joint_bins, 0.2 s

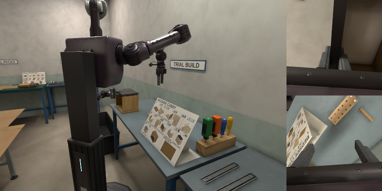R joints 132 56 -130 112 -79 19 50, 445 -291 367, 0 0 -100, 100 -1 0, 90. L joints 51 29 -112 30 60 29 -165, 686 208 198, 71 -71 1, 0 -1 -100, 16. Torso joints 880. Base. Camera -698 -578 556, 91 35 -24, 36 -93 0

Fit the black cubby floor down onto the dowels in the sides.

128 129 128 129 128 128 128 209 135 135 118 143 126 119 125 83 128 128 128 128
